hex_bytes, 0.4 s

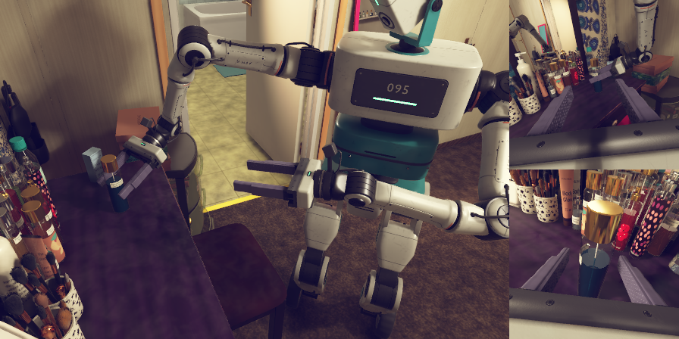R -397 648 799, -53 39 -75, -82 0 58, 87. L -12 506 677, -94 12 33, 33 0 94, 77. Camera 739, 1 59 81, 100 -2 0

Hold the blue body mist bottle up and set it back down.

85680A4D080080080052380080080080080080065F
